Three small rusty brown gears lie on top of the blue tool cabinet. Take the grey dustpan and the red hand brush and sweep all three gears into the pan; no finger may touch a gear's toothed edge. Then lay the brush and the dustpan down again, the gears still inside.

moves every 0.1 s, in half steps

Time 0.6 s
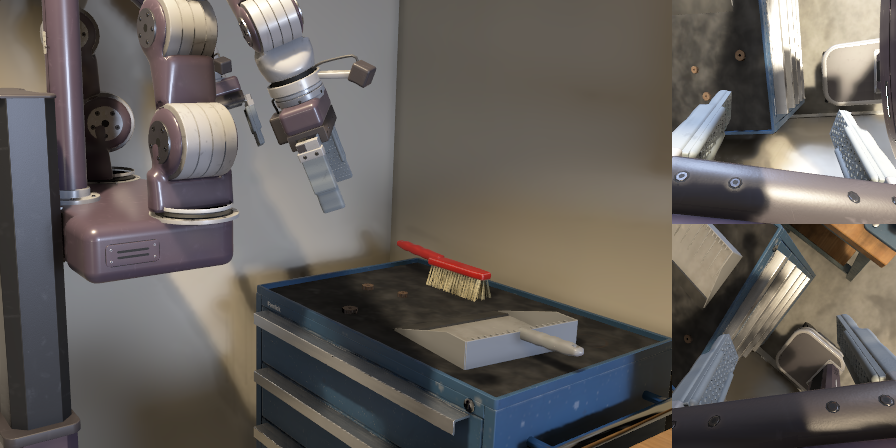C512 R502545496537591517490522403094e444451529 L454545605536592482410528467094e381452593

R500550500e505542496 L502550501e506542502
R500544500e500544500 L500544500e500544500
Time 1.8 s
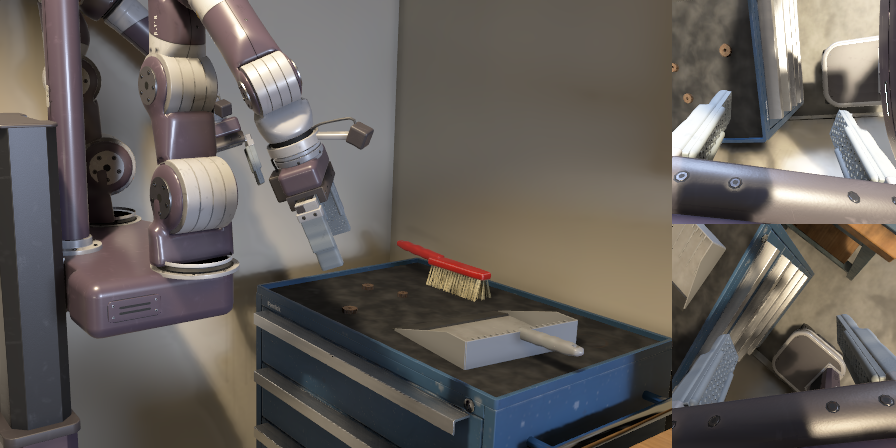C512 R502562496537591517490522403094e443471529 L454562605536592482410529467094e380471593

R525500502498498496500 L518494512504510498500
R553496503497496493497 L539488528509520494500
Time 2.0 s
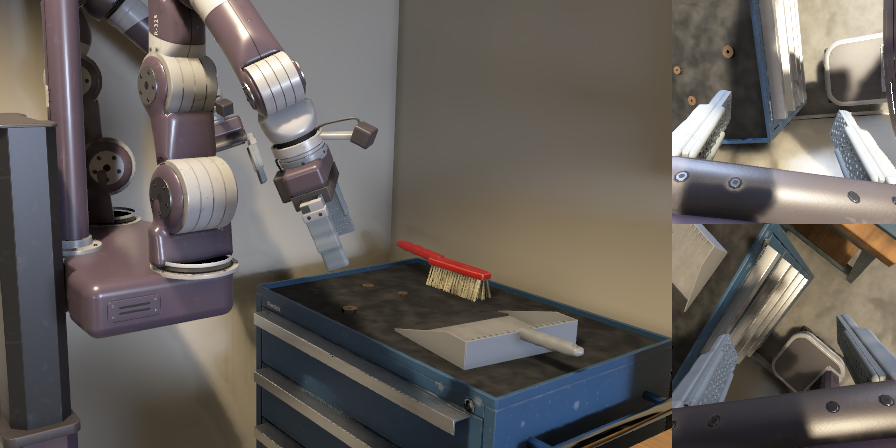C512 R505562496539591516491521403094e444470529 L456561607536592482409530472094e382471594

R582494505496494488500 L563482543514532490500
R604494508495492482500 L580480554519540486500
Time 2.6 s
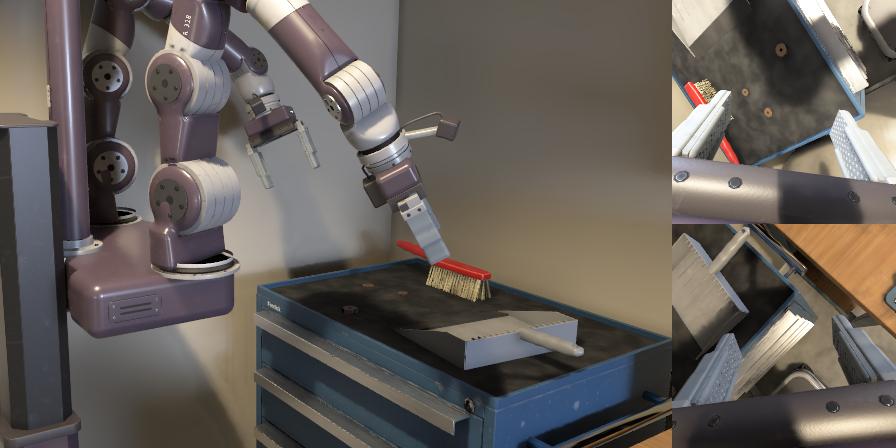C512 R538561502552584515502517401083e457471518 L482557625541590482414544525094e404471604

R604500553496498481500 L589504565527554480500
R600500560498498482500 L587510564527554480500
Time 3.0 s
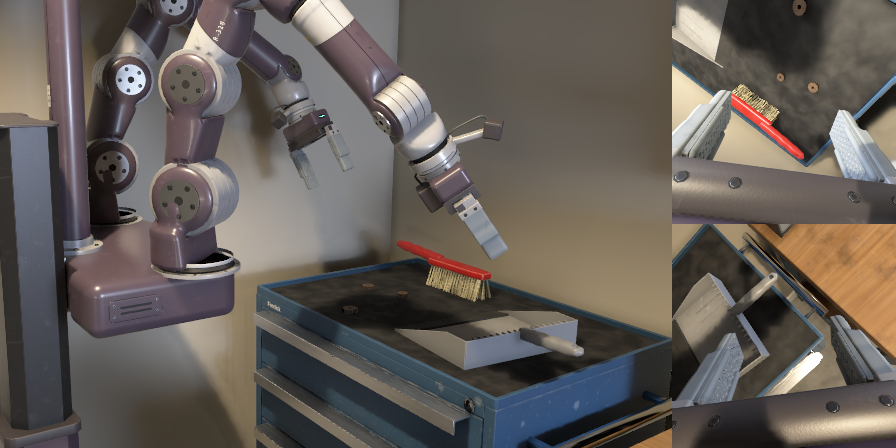C512 R559562514561578513503514401078e469473517 L500560638545588483438545564093e420476615

R588504574498510484500 L579526558530556479500
R584504576499514483497 L574530555530554479500
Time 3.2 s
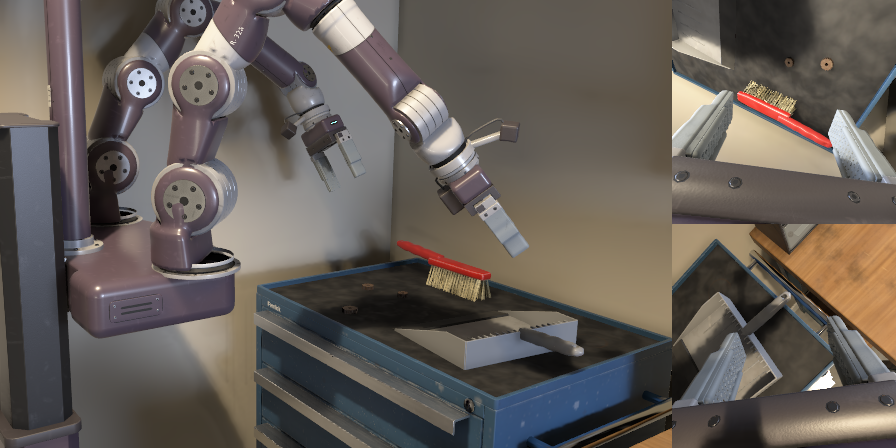C512 R568563522565575510500513401075e475475519 L508563644547586482455541580091e427481620

R583508575496522483500 L571534553530554479500
R578512572495532485500 L566538550532554480500
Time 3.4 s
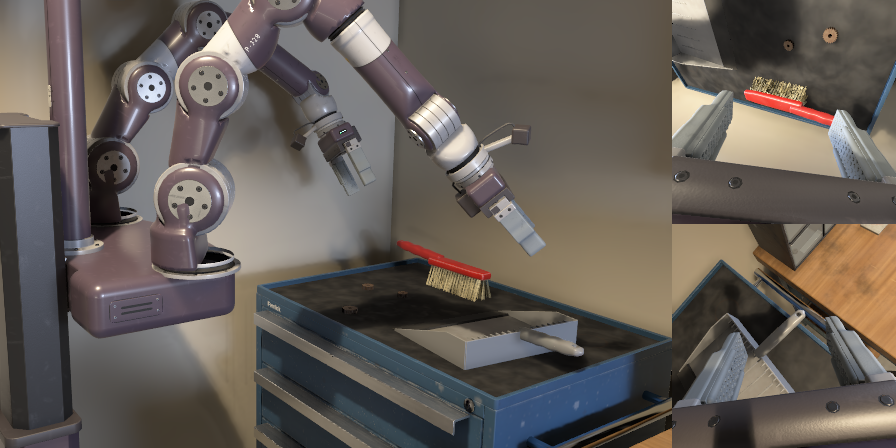C512 R577565529569572503492511401075e481479523 L516567650549585482475534591091e434486624

R572520566495546485500 L565542547532554480500
R564528556496556488495 L562546545532554480500
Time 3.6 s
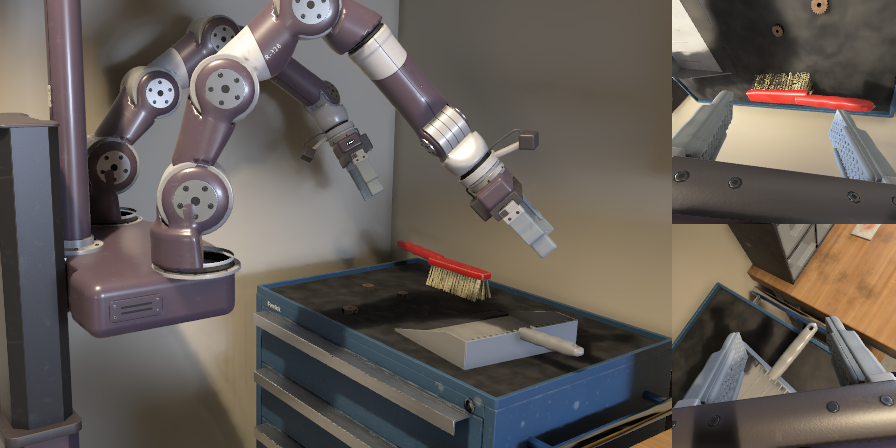C512 R584568536572569489475511404070e488483529 L522572655551584481495524597091e440492629

R544540543496564495500 L557550541532552480500
R522552533497566501497 L552552538532552480500
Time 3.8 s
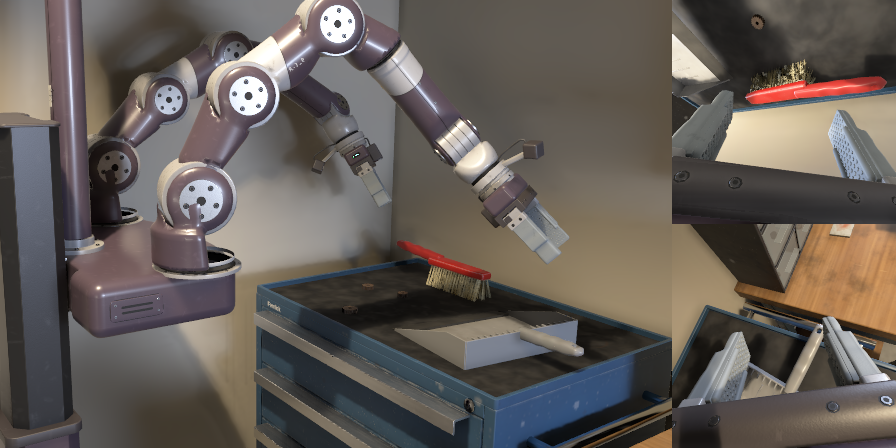C512 R589572540567569472453510412067e496488537 L528577659552583481515513598091e445499633

R498570532498566506500 L548554536535552480500
R480584535501564513500 L543556533535552480500
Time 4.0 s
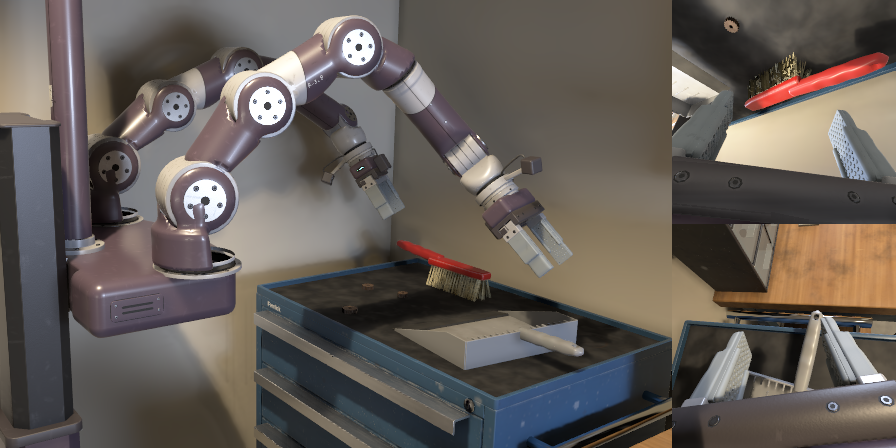C512 R588580543557571457434508426067e502496544 L534583663554582481535499594091e449506636

R464592537504556517500 L539558528535550480500
R459590538505546518495 L534556524532546480497
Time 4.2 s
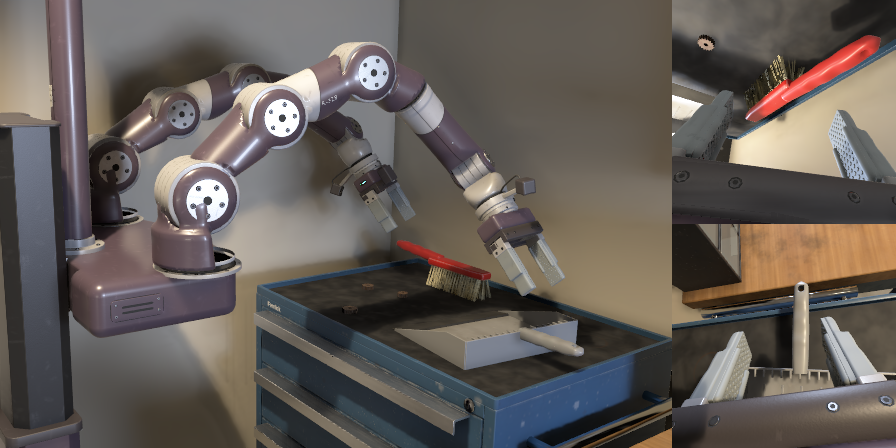C512 R585590547542575449420505440062e508505551 L538589666556581480550486585091e452514639

R462574530505534515500 L525544516525536483500
R470550521504522512500 L515530510519526489500
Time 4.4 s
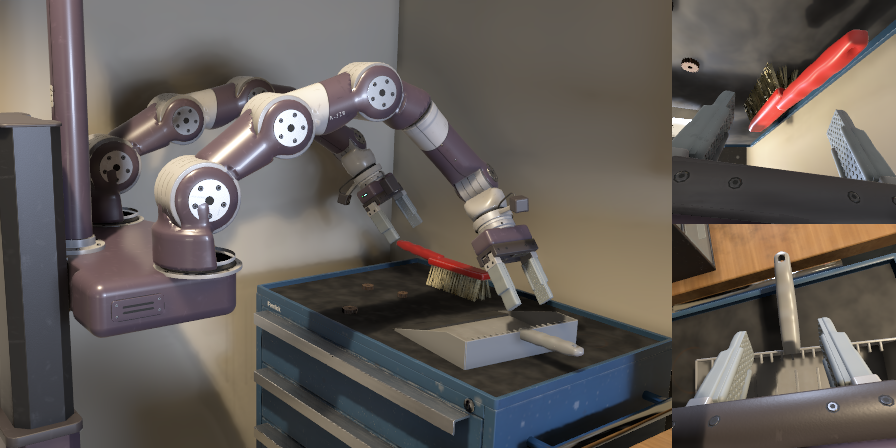C512 R581598550532578446414501450062e511512555 L540594668557579480560477577088e455521641

R483524508503512507500 L507514504510514495500
L500504500504504498500
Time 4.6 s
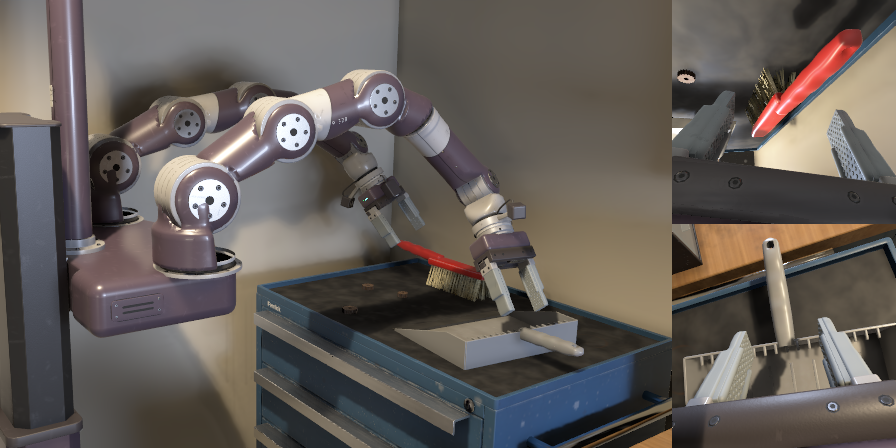C512 R580600551529579445412500453062e512515556 L541595668557579480562474573088e455523641

hold
R498498499
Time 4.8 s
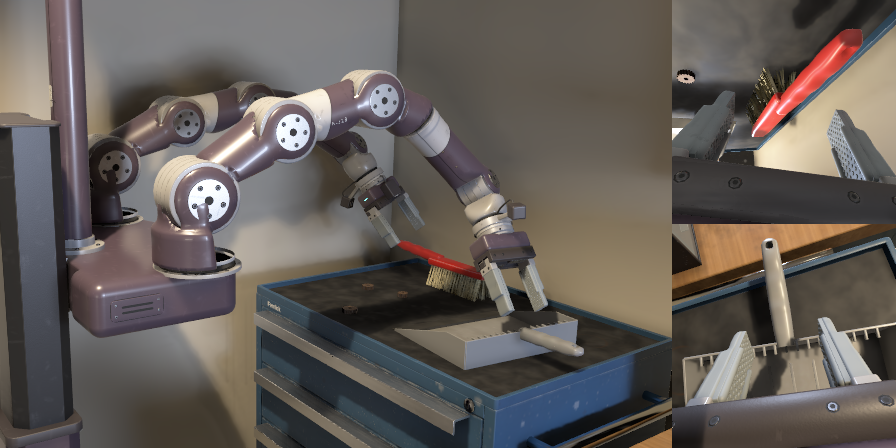C512 R580600551529579446412500453062e512516556 L541595668558579480562473574088e455523642

hold
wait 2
L497496498
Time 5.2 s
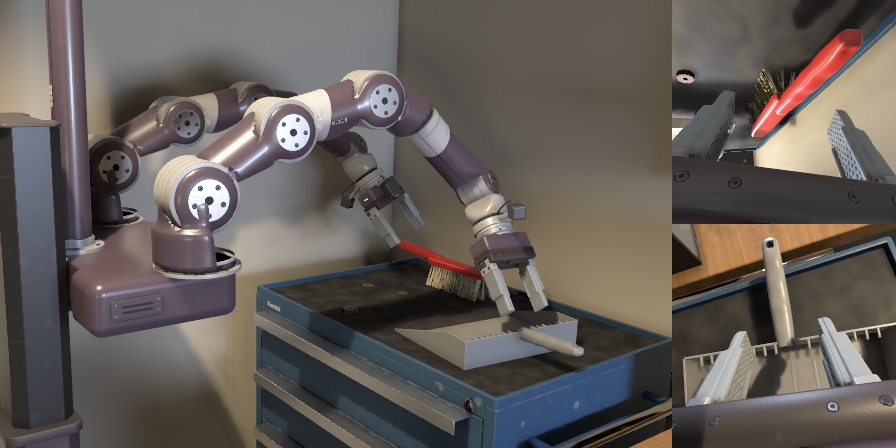C512 R580600551529579446412500453062e512516556 L541595668558579480562473574088e455523641

R497496498 L494494498
R495494497
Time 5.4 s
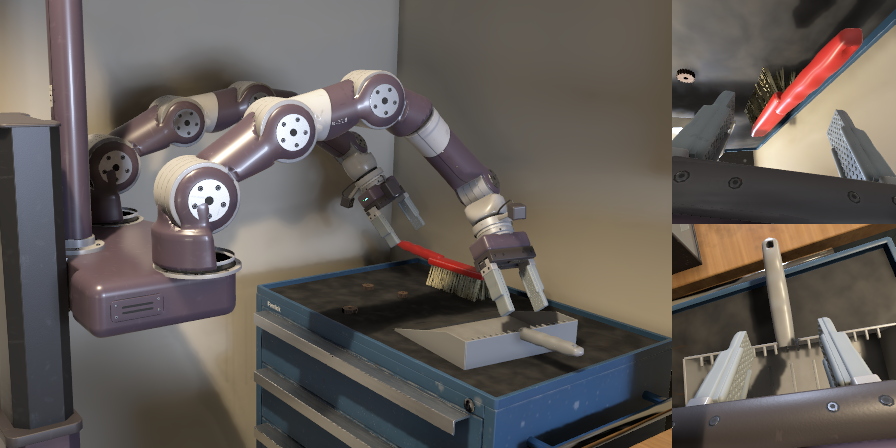C512 R580600551529579446412500453062e512515556 L541595668558579480562473574088e455523641

hold
hold
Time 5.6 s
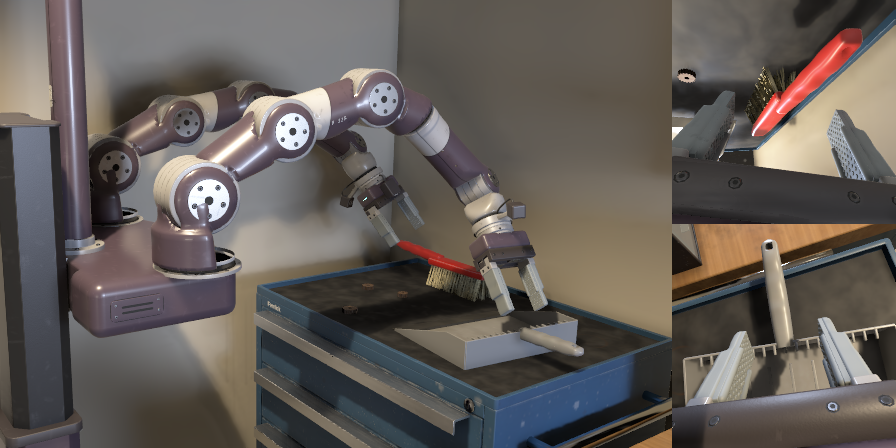C512 R580599551529579446412500453062e512515556 L541595668558579480562473574088e455523641

hold
R503512492 L506512494
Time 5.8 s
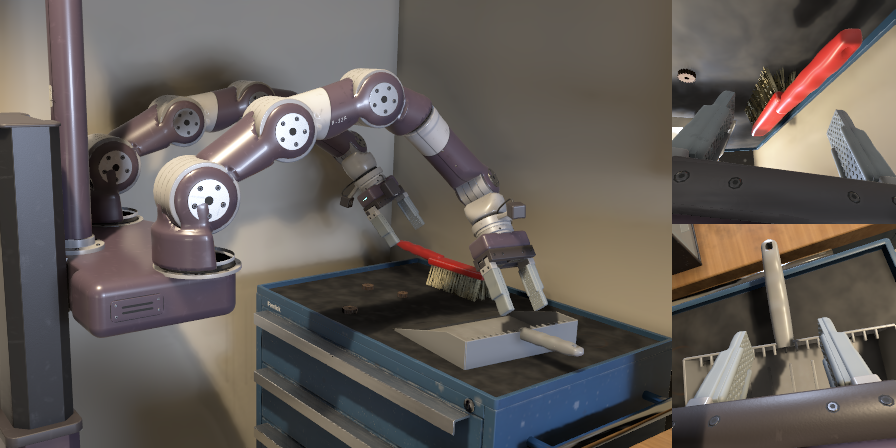C512 R580600551529579446412500453062e512515556 L541595668558579480562473574088e455523641

R509526482 L518526490
R515538474 L528540487
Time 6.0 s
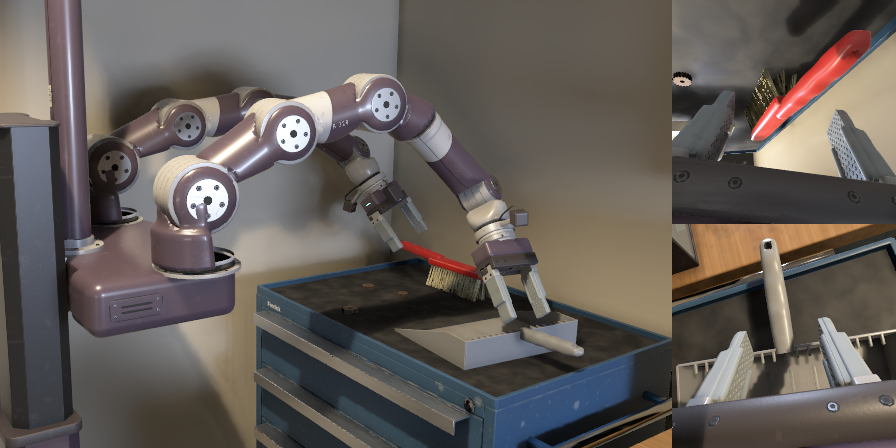C512 R581603548529579446412500453062e513517555 L543599667558579480562473574088e457526641

R517544470 L533546486
R515544469 L530546486
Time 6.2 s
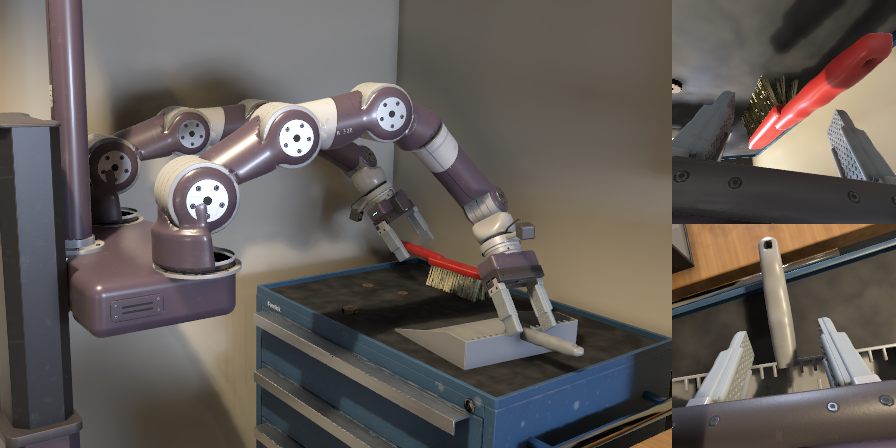C512 R583608545529579445412499453062e516520554 L547604666557579480562474574088e459532641

R514540471 L528540487
R508532477 L524534489
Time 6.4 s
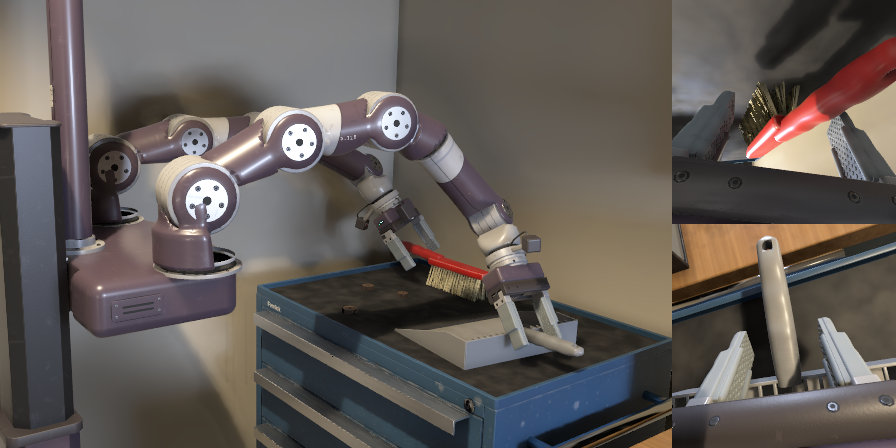C512 R585613542529579445412499453062e517524553 L550608665557579480562474574088e461539640

R506524480 L517526492
R502512489 L508514495
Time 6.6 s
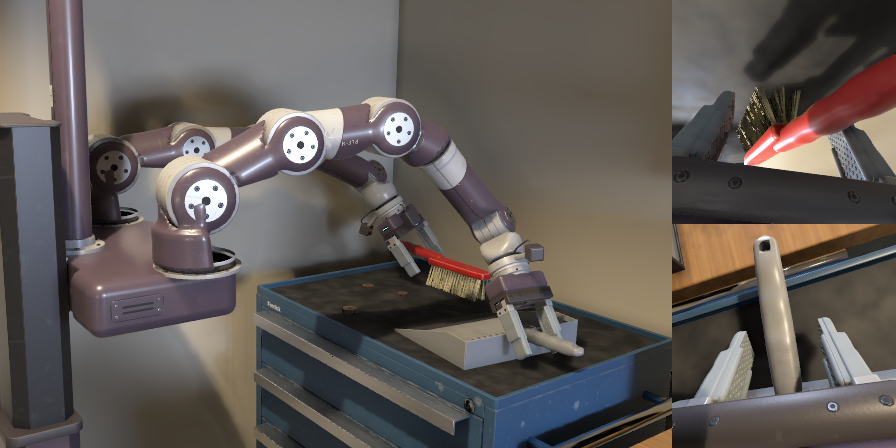C512 R586615541529579446412500453062e519526552 L552611664557579480562474574088e462545640

hold
hold
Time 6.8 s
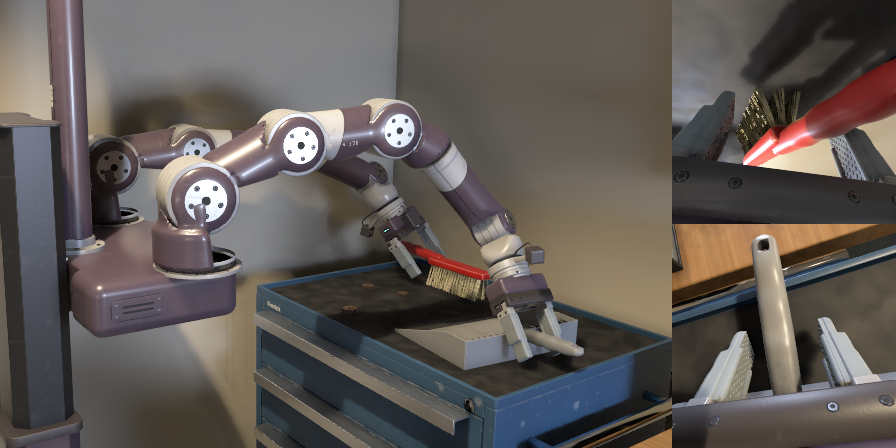C512 R586615541529579446412500453062e519526551 L553611664558579480562473574088e463546640

R497496501500500500460 L494498498500500500460
R498498499500500500460 L496498500500500500460
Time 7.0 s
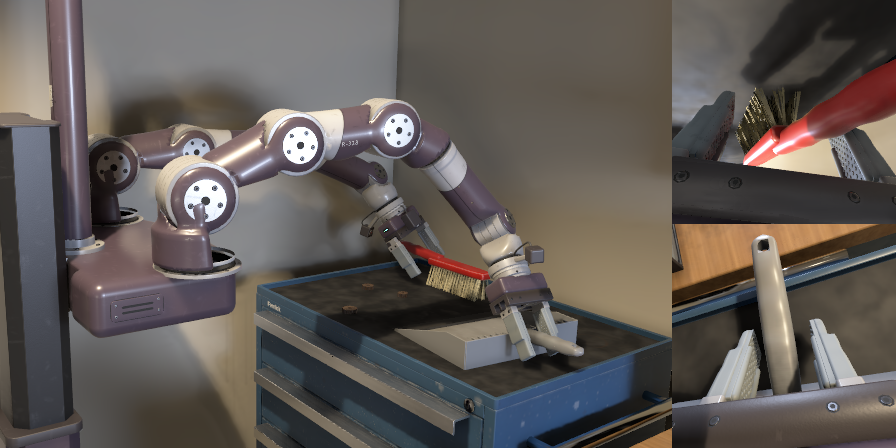C512 R586615541529579446412500453033e519526551 L552611664558579480562474574074e463546640

R498498499500500500460 L497498498500500500460
R497498501500500500474 L497498498500500500460
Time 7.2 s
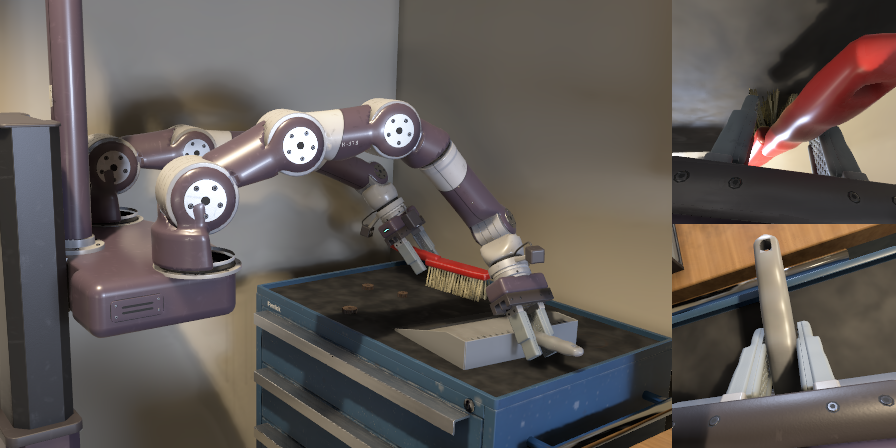C512 R586615541529579446412500453026e519526551 L553611664557579480562474574048e463547640

L497496498501500498460
L496496500501500498460
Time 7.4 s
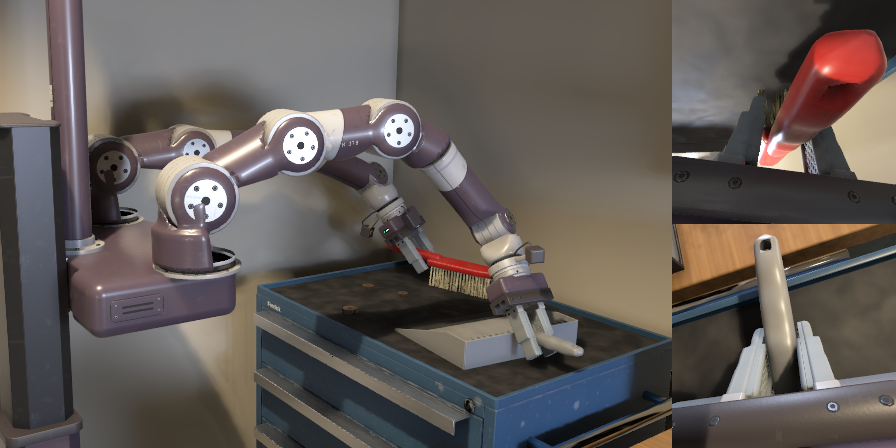C512 R586615541529579446412500453026e519526551 L553611664558579480562473574036e463546640

hold
hold
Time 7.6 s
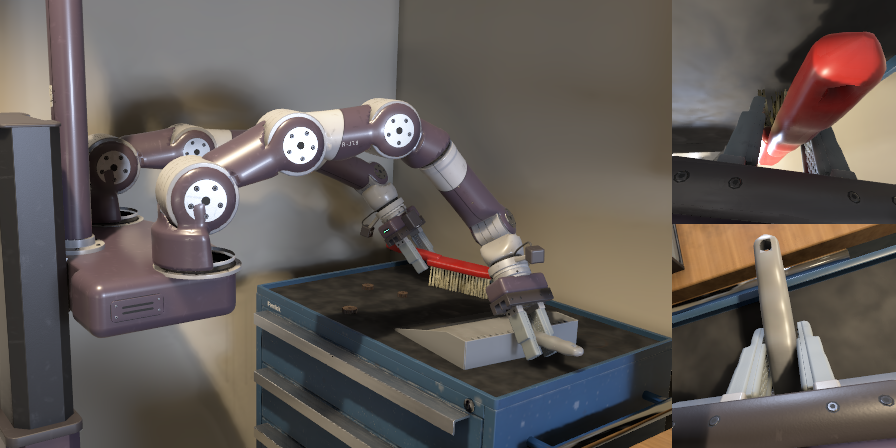C512 R586615541529579446412500453026e519526552 L553611664558579480562473574036e463546640

R497494498 L494494498
R497478498 L492480497
